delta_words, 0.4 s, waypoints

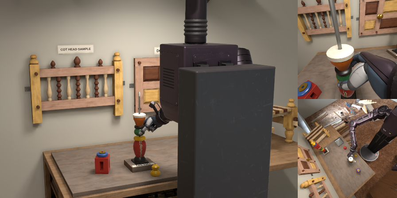R -38 450 1625, -71 70 -2, -3 0 100, 41, tips 12 11 104, 20 65 105, 5 64 105, -8 34 50, -18 33 45. Base. Camera 631, 0 19 98, 100 0 0

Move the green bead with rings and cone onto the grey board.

R up 77 near 1 close 15t501511499i500494500m500495499r500501497l500501498
